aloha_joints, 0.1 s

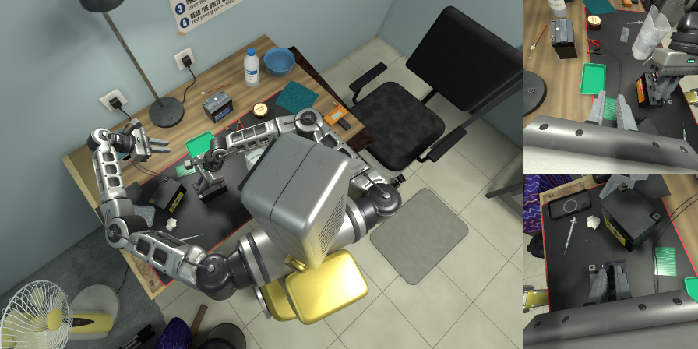R joints 84 -5 -100 75 -77 48 -29, 384 213 102, -12 55 -83, 98 21 0, 15. L joints 70 45 -55 56 -69 95 -83, 540 272 181, -4 -70 -71, -100 6 0, 20. Torso joints 359. Base. Camera 26 120 1019, 31 -14 -94, -40 -92 0
[1.220, 0.788, -0.964, 0.972, -1.197, 1.656, -1.455, 0.18, 1.472, -0.085, -1.753, 1.308, -1.338, 0.834, -0.512, 0.13, 0.359, 0.000, 0.000, 0.000]

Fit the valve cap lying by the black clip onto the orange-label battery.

[1.220, 0.789, -0.964, 0.974, -1.197, 1.656, -1.454, 0.18, 1.471, -0.085, -1.753, 1.311, -1.337, 0.833, -0.511, 0.13, 0.359, 0.000, 0.000, 0.000]
